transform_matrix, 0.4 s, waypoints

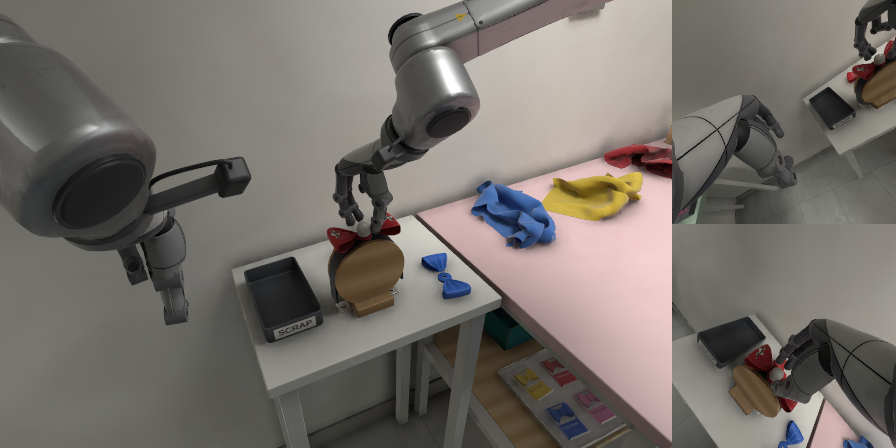R 600 -99 169, 1 0 -100, 97 25 0, 26, tips 15 29 134, 25 71 136, 6 71 135, -11 44 69. L 502 180 238, 0 0 -100, -100 8 0, 19, tips 16 -26 123, 17 -76 123, 7 -47 80, -11 -43 72. Base. Camera 146 166 520, 75 -36 -56, -48 -88 -7
right matrix: -0.249 0.969 0.005 0.600 0.969 0.249 -0.001 -0.099 -0.002 0.005 -1.000 0.169; gripper: 0.026; thumb: 0.015 0.029 0.134; index: 0.025 0.071 0.136; middle: 0.006 0.071 0.135; ring: -0.011 0.044 0.069
left matrix: -0.075 -0.997 -0.005 0.502 -0.997 0.075 0.000 0.180 0.000 0.005 -1.000 0.238; gripper: 0.019; thumb: 0.016 -0.026 0.123; index: 0.017 -0.076 0.123; middle: 0.007 -0.047 0.080; ring: -0.011 -0.043 0.072
base: 0.000 0.000 0.000

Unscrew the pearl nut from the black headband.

right matrix: 0.283 0.959 0.004 0.598 0.959 -0.283 0.002 -0.099 0.003 0.003 -1.000 0.177; gripper: 0.024; thumb: 0.015 0.030 0.135; middle: 0.007 0.070 0.135; ring: -0.011 0.043 0.071
left matrix: -0.075 -0.997 -0.005 0.502 -0.997 0.075 0.000 0.180 0.001 0.004 -1.000 0.238; middle: 0.007 -0.047 0.081
